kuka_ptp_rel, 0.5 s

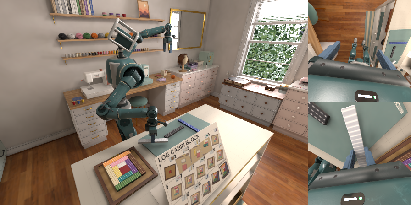R joints -56 20 61 125 -124 96 -8, 76 -509 919, 0 1 -100, -35 -94 -1, 29. L joints 141 6 -132 48 -33 104 -151, 513 117 1385, 0 0 -100, 0 -100 0, 110. Torso joints 498. Base. Camera -212 -1173 1555, 37 81 -45, 91 -41 0

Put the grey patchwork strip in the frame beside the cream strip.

R: PTP_REL {A1 -0.76, A2 -7.98, A3 15.46, A4 -15.25, A5 2.06, A6 -0.19, A7 -5.12}
R: GRIP(22.8)
L: PTP_REL {A1 -0.03, A2 -0.06, A3 0.00, A4 -0.22, A5 0.00, A6 0.14, A7 -0.08}
